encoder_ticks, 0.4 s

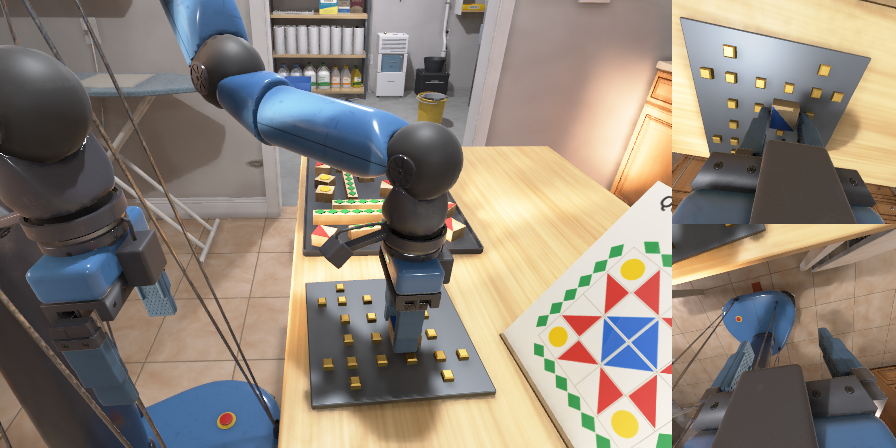R joints 10 -49 144 1 -89 -10, 172 -228 108, 10 0 -99, 0 -100 0, 94. L joints -44 24 66 0 -90 48, 440 -132 30, 0 0 -100, 8 -100 0, 43. Torso joints 802. Base. Camera 348 -501 406, 2 85 -52, 100 -2 1
2165,1488,3686,2061,1035,1930,94,1547,2324,2797,2048,1020,2598,43,802,0,0,2048

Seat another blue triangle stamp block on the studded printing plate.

2167,1490,3685,2061,1033,1929,94,1548,2324,2797,2048,1021,2597,42,802,0,0,2048
